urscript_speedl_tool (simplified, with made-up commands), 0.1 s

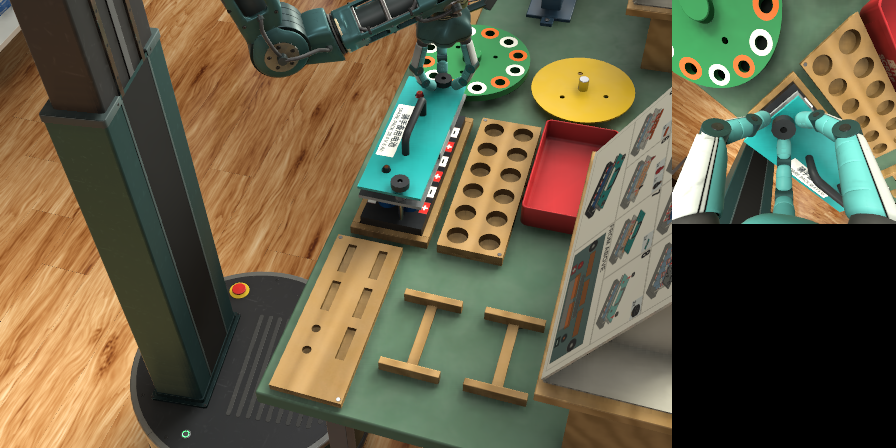R 110 991 1232, 1 100 0, -3 0 -100, 33, tips 0 -27 152, 21 12 152, -20 12 153. Base. Camera 1114, -6 74 67, 100 8 0

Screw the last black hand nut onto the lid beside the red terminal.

speedl(in_tool([0.000, 0.000, 0.000, -0.04, 0.05, -1.30]), a=5)
rq_move(213)
set_thumb([0.000, 0.000, 0.000])
set_index([0.000, 0.000, 0.000])
set_middle([0.000, 0.000, 0.000])
set_base([0.000, 0.000, 0.00])
